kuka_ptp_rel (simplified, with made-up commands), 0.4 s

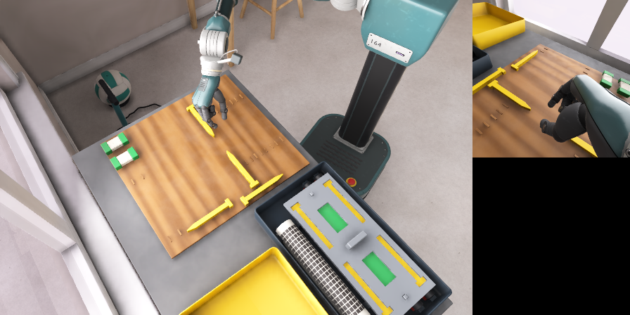R joints 69 79 -73 106 85 -43 40, 547 -283 107, 4 44 -90, 100 -7 0, 13, tips 15 27 124, 15 67 125, 6 43 74, -10 40 66, -21 40 59. Torso joints 596. Base. Camera 1013 169 1005, -38 -32 -87, -60 80 -3

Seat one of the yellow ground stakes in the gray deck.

PTP_REL {A1 -8.54, A2 7.05, A3 -1.88, A4 -7.17, A5 19.35, A6 14.90, A7 -12.75}
GRIP(12.8)
